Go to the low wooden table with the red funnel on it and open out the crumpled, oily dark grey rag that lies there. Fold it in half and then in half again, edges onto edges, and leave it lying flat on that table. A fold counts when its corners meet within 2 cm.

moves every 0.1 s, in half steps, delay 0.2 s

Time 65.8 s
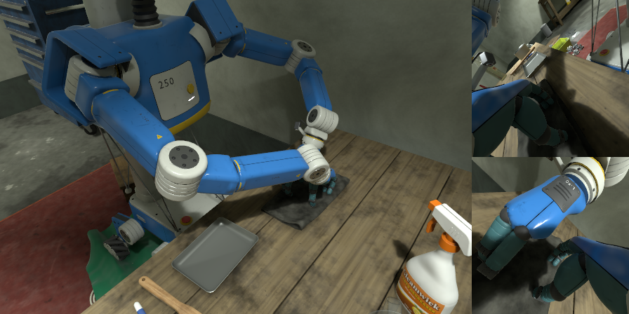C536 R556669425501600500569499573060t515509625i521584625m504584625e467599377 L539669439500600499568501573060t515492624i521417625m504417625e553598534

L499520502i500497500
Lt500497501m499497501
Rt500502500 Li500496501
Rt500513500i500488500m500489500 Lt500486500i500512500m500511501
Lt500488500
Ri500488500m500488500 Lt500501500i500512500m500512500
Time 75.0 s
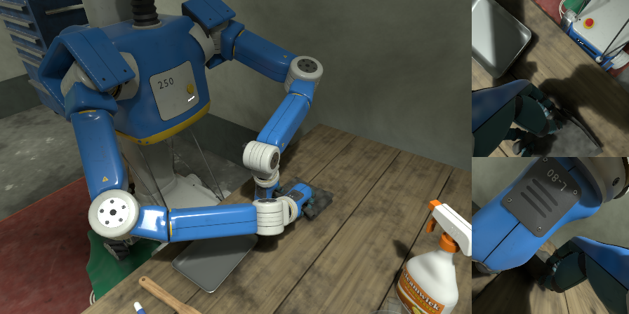C536 R541664408531589534560454565010t516531625i521555626m504555626e432619367 L524665422554562558542421545011t515472625i521447625m504446626e546593474

Lt501495499i500503499
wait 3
R501498502 L501500504
hold
hold
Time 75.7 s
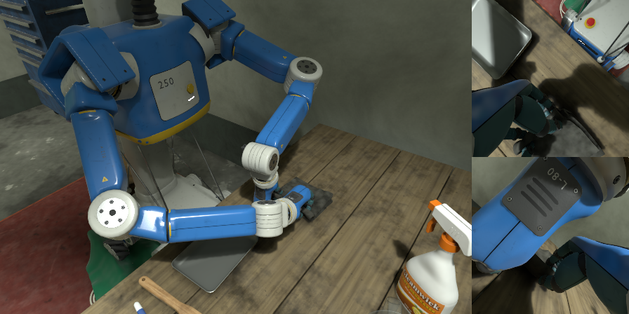C536 R540665408531589533561454565010t516530625i521555626m504555626e432619367 L523665422554562557542421545010t515472625i521447626m504446626e546593473

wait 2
R498500501 L498500501
R496498499t499501500i500502500m500503500 L496498499t501498499i500497500m500497499
R493496496t499496500i500509500m500510500 L493496496t501502500i500489501m500489500
R489496493t499493500i500514500m500514500 L489496493t501505500i500484500m500485500
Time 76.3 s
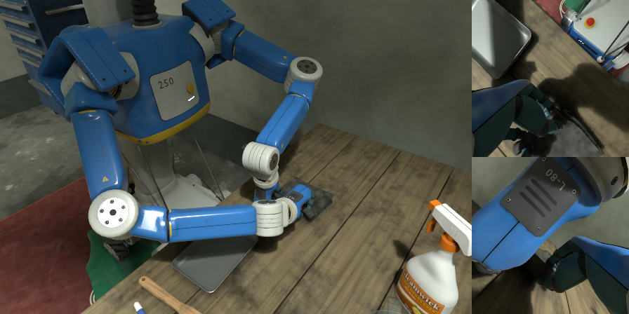C536 R540665408531589533561454565010t516530625i521555626m504555626e432619367 L523665422554562557542421545010t515472625i521447626m504446626e546593474

R488496491i500513499m500512499 L488496491i500485499m501486500
R488496491 L488496491i500491499m501492500
R488492491i500503500 L488492491
R488488491 L488488491
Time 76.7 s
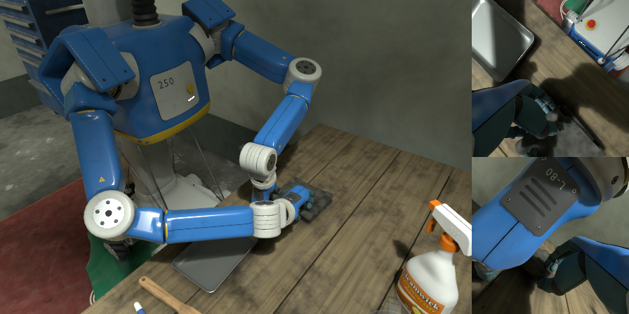C536 R539664406531589533561454565029t515524625i521569625m504569625e431618366 L522664420554562557542421545030t515476625i521431625m504431626e545593472

R487474488 L489474489
R485458488 L489458489
R484446490498502501500 L493446496496498501500
R482446489497506503500 L502446507493494504500
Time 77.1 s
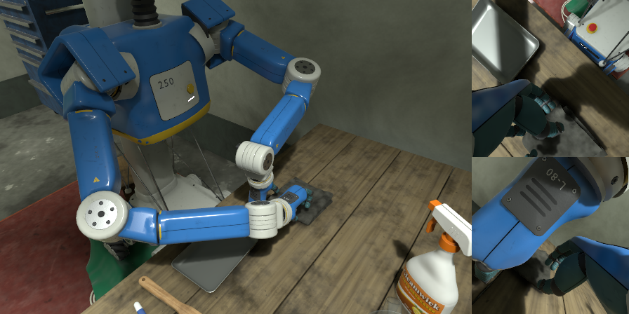C536 R536659404531589533561454565032t515523625i521571625m504570625e427616363 L519659418554562557542421545033t515477625i521429625m505429626e543591469

R479462492496510507500e487462472 L524460525486488507500
R476478496495514511500 L541476540479484509500
R476490498492516512500 L554490554474480512500
R475494500491516512500 L557494557472478513500
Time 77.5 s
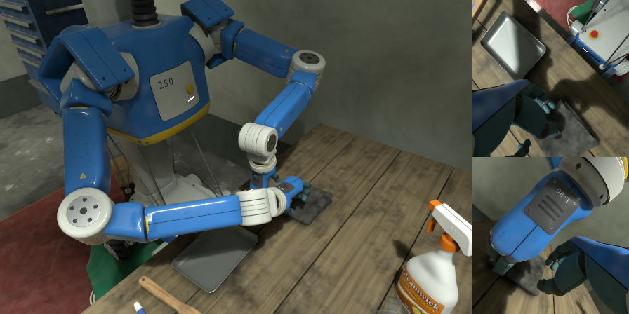C536 R532651401529591529566459562032t515523625i521571625m504571625e423608357 L523651421548569555542427555033t515477625i521429625m505429626e550588478

R475498500490516514500 L559498559470478513500e537498624
R476498498492518514500 L559498559470476513500e528496628
R476498498492518514500 L558498561470478513500e517492629
R475498500492518514500 L560498560472478513500
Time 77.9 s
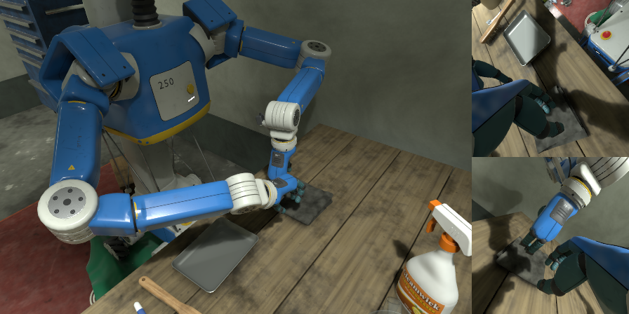C536 R527651400524595520577469556032t515523625i521571625m504571625e420600353 L533651432533583546537444574033t515477625i521429625m505429626e558587503

R475498500492518514500 L560498560472478513500
R473500499492518514500 L559498559472476513500
R473500499492518514500 L556498561470476513500
R474500497492518514500 L558498561470478511500
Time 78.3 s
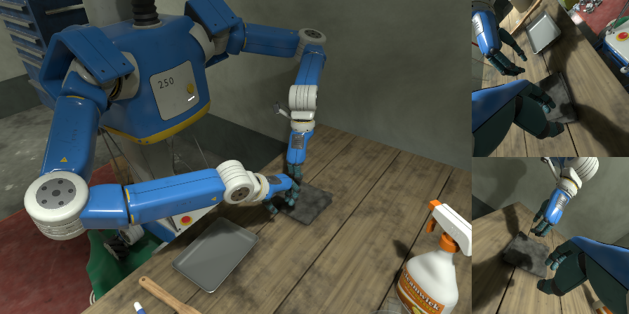C536 R522650399517598513585479548032t515523625i521571625m504571625e418595351 L545651443519593532529463588033t515477625i521429625m505429626e558584529

R476498498490518514500 L558498561472478513500
R476500498490518514500 L559498559472478513500
R476500498492516514500 L555500558472478513500
R476500496492516512500 L549500555474480512500
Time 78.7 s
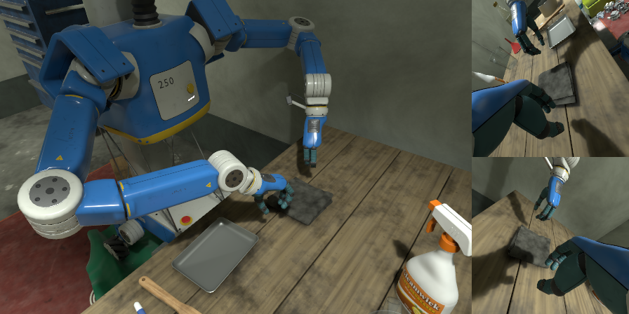C536 R518650398509599506591489539032t515523625i521571625m504571625e417594350 L554651452509598517519481596033t515477625i521429625m505429626e553581545

R482498497493512511500 L540500544479484509500
R488500499496508507500 L528500528486488505500
R494500500 L513500514493494502500
hold
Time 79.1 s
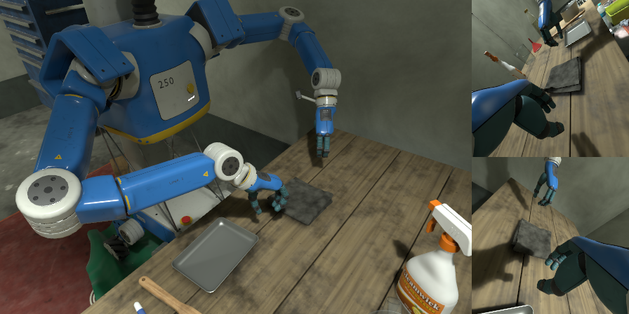C536 R514650397501600500595499530032t515523625i521571625m504571625e417593350 L564650462500600501506499600033t515477625i521429625m505429626e545574561

hold
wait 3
R496502499 L496500499
hold
L496500499
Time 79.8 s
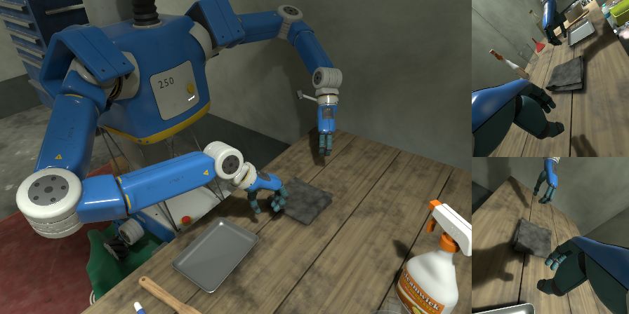C536 R514650397501600500595499530032t515523625i521571625m504571625e417593350 L564650462500600500505500600033t515477625i521429625m505429626e545574561

hold
hold
L498500499
R499502502500504500500 L496502499500496500500
R499504504502512501500 L495504497499490502500
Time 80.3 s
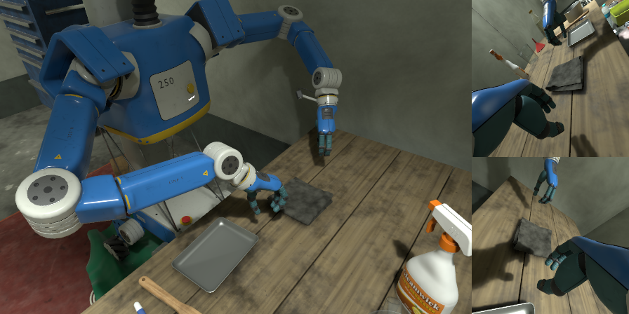C536 R513650397501600500595499530032t515523625i521571625m504571625e417593350 L564651462500600500505500600033t515477625i521429625m505429626e545574561

R502506509504520499500 L491506495497480503500
R503508511505530497500 L489508493497470505500
R503510513507536498500 L488510491497464505500
R503510511507538498500 L487510488497464505500
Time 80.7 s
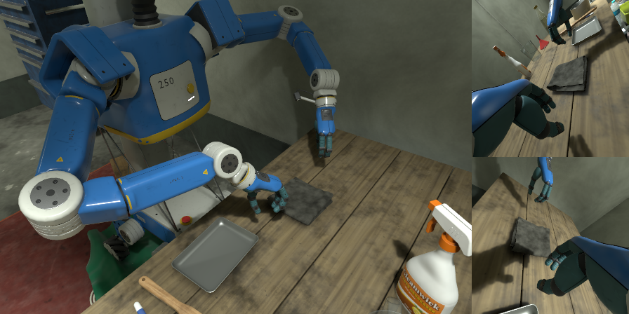C536 R514651399501600502598498518032t515523625i521571625m504571625e417597351 L563652461498600498493501600033t515477625i521429625m505429626e545574562

R505512512507538498500 L486510490497464505500
R505512512507538498500e512538518 L486510490496462507500e502526494
R505512514507538498500 L486512490496462507500
R505510514507538498500 L487512488497462505500
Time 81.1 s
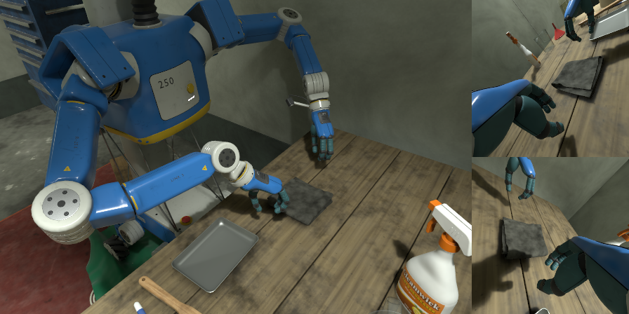C536 R515654401504600507600497491032t515523625i521571625m504571625e417605355 L561654459494600495469503595033t515477625i521429625m505429626e544577562

R503510513507538498500 L486512490497462505500
R503512513507538498500 L486510490497462505500
R503512513507538498500 L486510490496462507500
R505512514507538498500 L486510490496464507500
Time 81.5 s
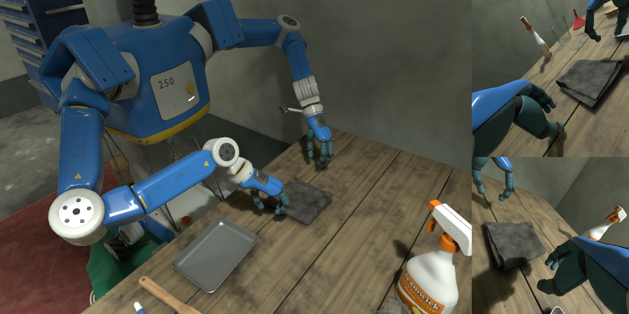C536 R516656404507599510594497466032t515523625i521571625m504571625e420613360 L558656457492599491446503584033t515477625i521429625m505429626e543585562

R505512512505538497500 L486512490497464505500
R505512514505538497500 L486512490497464505500
R503512513507538498500 L486510490497462505500
R503510513507538498500e524530533 L486510490497462505500
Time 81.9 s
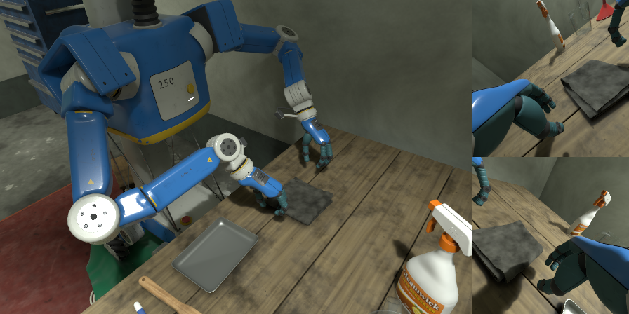C536 R518658406512599512582497442032t515523625i521571625m504571625e423621366 L556658454490599486426502568033t515477625i521429625m505429626e541594561

R505518514507534498500 L485518488497466505500
R508528517504524499500 L483530485497476503500
R511540520502514499500 L484540483499486502500
R511548520 L482546481500494500500
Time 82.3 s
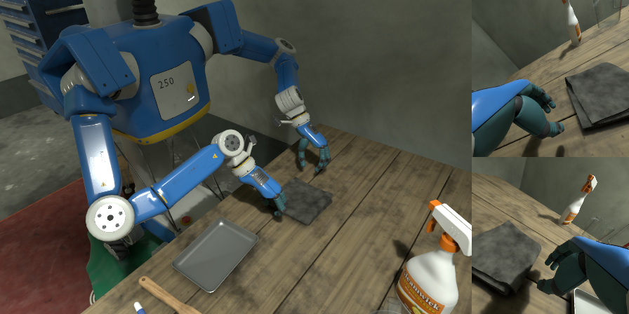C536 R519660409516598514568499427032t515523625i521571625m504571625e426626371 L554661452490598482414501551033t515477625i521429625m505429626e539602558

R510542517500502500500 L482540481500498500500
R508524510 L482524481e499526475
R504510507 L484510483e504516476
R503502505 L486502484
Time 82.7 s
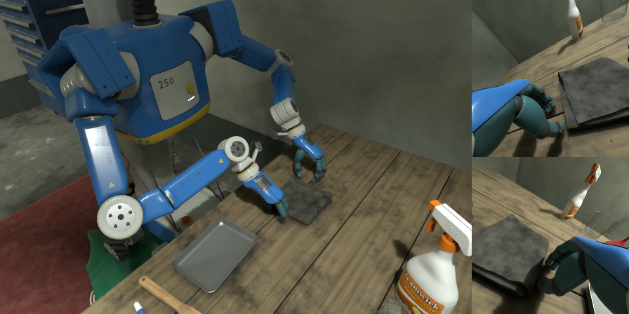C536 R521668412516598513564500424032t515523625i521571625m504571625e428631377 L551669448490598481412500547033t515477625i521429625m505429626e536612554

R501500504 L485500486m499500500
R501500502 L489500487
L492500492
hold
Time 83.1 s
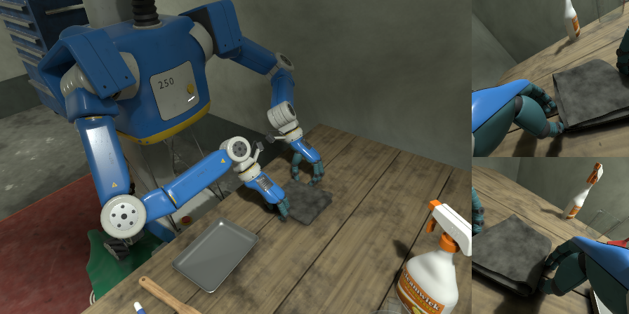C536 R522669413516598513565500424032t515523625i521571625m504571625e429631378 L548669445490598481412500547033t515477625i521429625m504430625e537615550

hold
hold
L501500504
R496498499 L504500507
R493498496 L510498515m501500499
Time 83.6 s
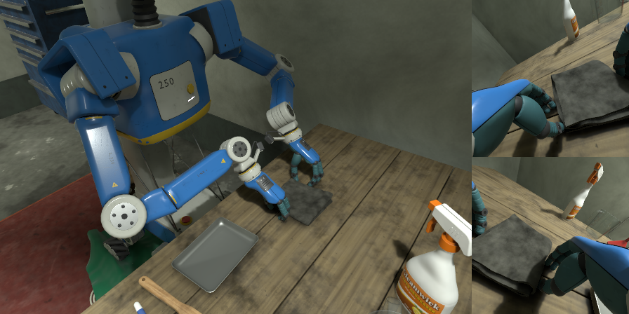C536 R522669413516598513565500424032t515523625i521571625m504571625e429631378 L548669445490598481412500547033t515477625i521429625m504430625e537615550

R491498494 L512498518
R494500492 L510498515
R495500495 L507498512m500500501
R497500497 L504500507
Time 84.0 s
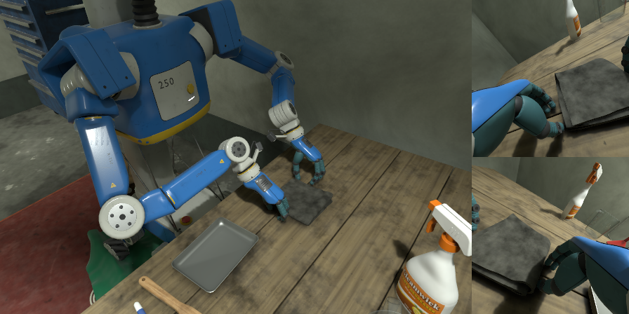C536 R521669412516598513565500424032t515523625i521571625m504571625e428631378 L550669447490598481412500547033t515477625i521429625m504430625e537613552

hold
hold
hold
R497490497t500489500i500511500m500511501e504492493 L499490502t500511500i500489500m500489500
R493480494t500486500i500514500m500514501e503488488 L502480507t500514500i500486500m500486500
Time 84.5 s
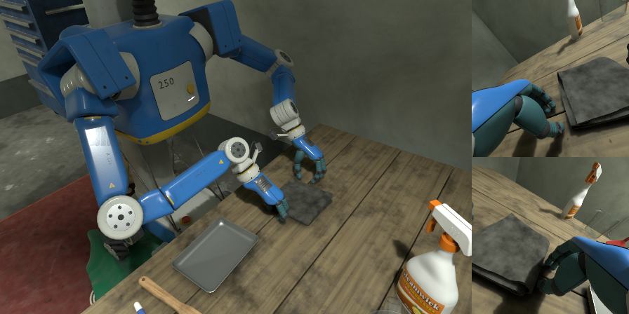C536 R521669412516598513565500424032t515523625i521571625m504571625e427631377 L551669448490598481412500547033t515477625i521429625m504430626e537612554

R491464489500498500500m500512500e501482482 L508462510501502498500
R485452486498494501500e498480477 L510452515502506499500
R485448479495486503500e497470466 L514448518503514497500
R483454479493476504500 L518452519505522495500
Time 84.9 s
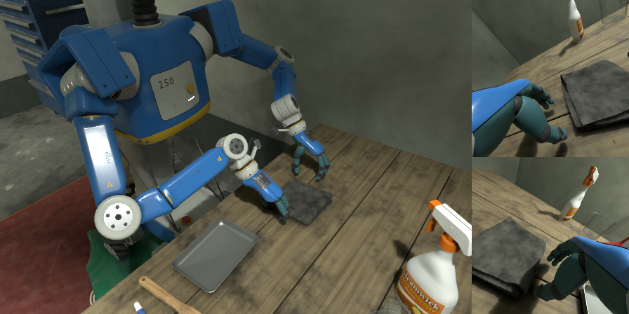C536 R520662410516598513566500425058t515510625i521584626m504584625e427628374 L552662450490598482413500549059t515490625i522416625m504416626e538607556

R484458475491470504500 L518456519506528491500
R484460475490466506500 L519460522508532492500
R483462472490464506500 L519462522508534492500
R483462472490464506500 L519462522508534492500
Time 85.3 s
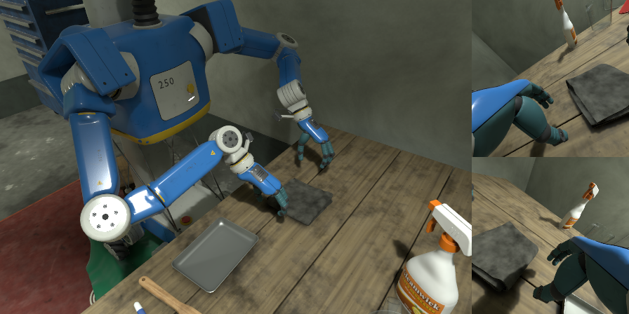C536 R517654405511599510578498438060t515509625i521584625m504584625e425620366 L556654454492599488422502563060t515491625i522416625m504416626e542594560

R482462474490464506500 L518462519508534492500
R484462475490464508500 L517462521508534492500
R484464475490466508500 L520464520506534491500
R485466477492468506500 L518468519506530491500
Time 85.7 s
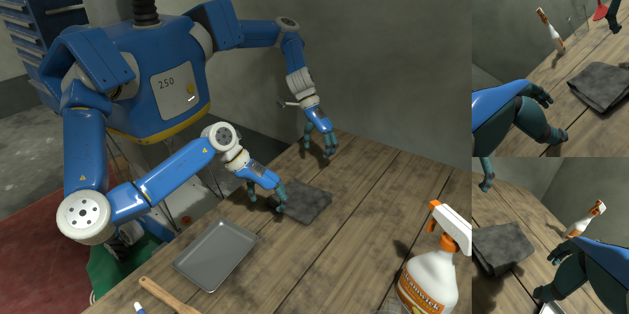C536 R514647400505600506590498457060t515509625i521584625m504584625e421613360 L559647458495600494437501578060t515491625i522416625m504416626e543584563

R488474484493474504500 L512474516506522493500
R491482487495482503500 L506482510505516495500
L502492507502508499500
hold
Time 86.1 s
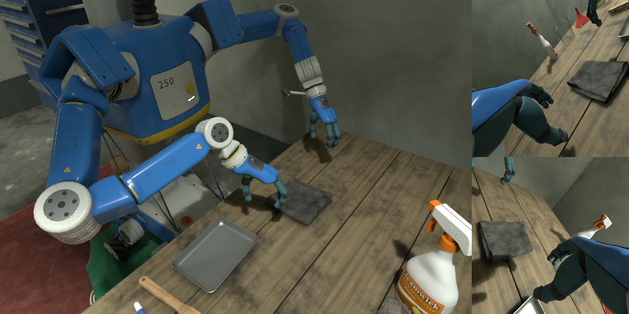C536 R511641396501600500597499476060t515509625i521584625m504584625e418604354 L563641462500600499452501588060t515491625i521416625m504416626e542573565

hold
hold
hold
hold
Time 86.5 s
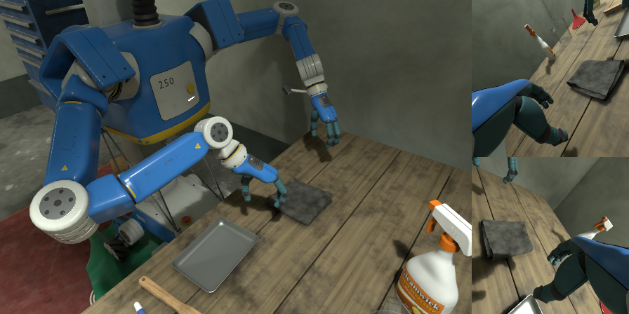C536 R511640395500600500597500478060t515509625i521584625m504584625e418602354 L563641462500600500455500589060t515491625i521416625m504416626e542571565

hold
hold
hold
hold
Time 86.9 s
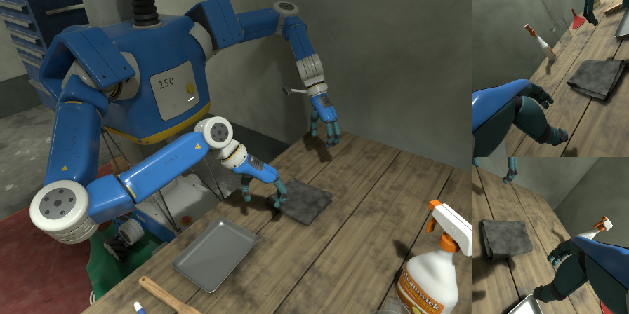C536 R511640395500600500597500478060t515509625i521584625m504584625e418602354 L563641462500600500454500589060t515491625i521416625m504416626e542571565

hold
hold
hold
hold
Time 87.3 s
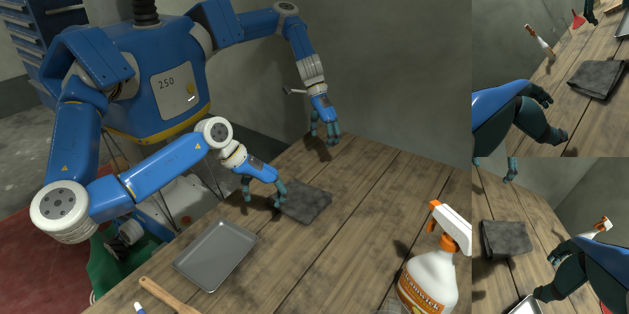C536 R511640395500600500597500478060t515509625i521584625m504584625e418602354 L563641462500600500454500589060t515491625i521416625m504416626e542571565

done
